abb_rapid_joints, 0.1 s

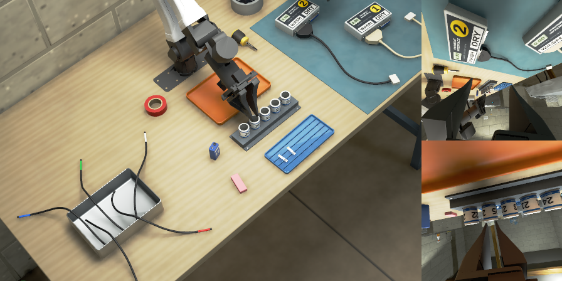R joints -4 -29 158 -7 87 -2, 365 -314 66, 85 -1 -52, 1 100 0, 16. L joints 57 -24 127 40 90 -17, 220 73 129, 32 -51 -80, 93 31 17, 75. Camera 1232 -1024 1538, -49 32 -81, 66 75 -10
T_ROB_R: MoveAbsJ [-3.8,-29.5,157.6,-6.6,87.2,-1.7], vmax, fine, tool0;
T_ROB_R: g_MoveTo 15.9;
T_ROB_L: MoveAbsJ [57.3,-24.0,127.0,40.2,89.6,-17.3], vmax, fine, tool0;
T_ROB_L: g_MoveTo 75.0;

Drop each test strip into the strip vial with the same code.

T_ROB_R: MoveAbsJ [-3.7,-28.4,155.8,-4.7,87.5,-1.7], vmax, fine, tool0;
